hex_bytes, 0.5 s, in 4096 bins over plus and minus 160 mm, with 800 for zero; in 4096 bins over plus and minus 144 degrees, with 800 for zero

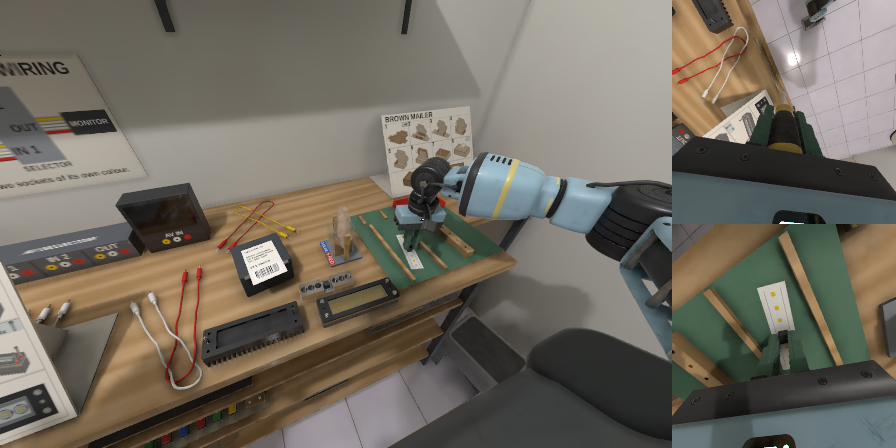R 208 440 449, -1 100 -1, -100 -1 -9, 13. L -382 213 19, 0 100 1, -24 1 -97, 29. Base. Head -21 39. Camera 473, 0 63 77, 100 0 0

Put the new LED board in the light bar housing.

8078057048038007FDFFF800800800800800800FFF800800800800800
